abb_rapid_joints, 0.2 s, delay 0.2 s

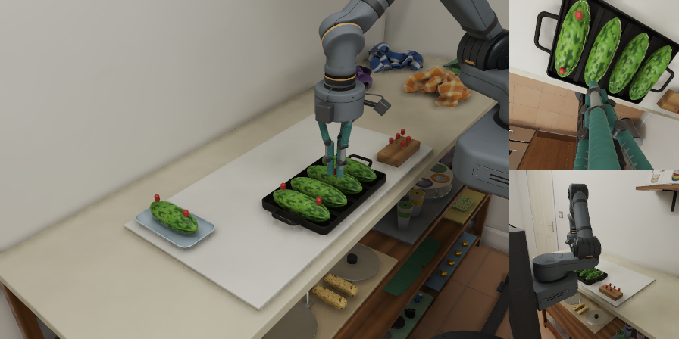R joints 29 -93 32 101 -15 54 -17, 366 259 121, 1 -1 -100, 92 -40 1, 11. Torso joints 809. Base. Camera -146 1034 671, 61 -61 -51, -73 -68 -6
MoveAbsJ [29.1,-92.7,32.2,101.3,-15.2,54.4,-16.9], vmax, fine, tool0;
g_MoveTo 10.6;
Set_torso [809.4];
Set_base [0.0,0.0,0.0];

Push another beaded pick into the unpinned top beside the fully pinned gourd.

MoveAbsJ [29.5,-93.1,33.5,101.6,-14.6,52.4,-16.3], vmax, fine, tool0;
g_MoveTo 7.4;
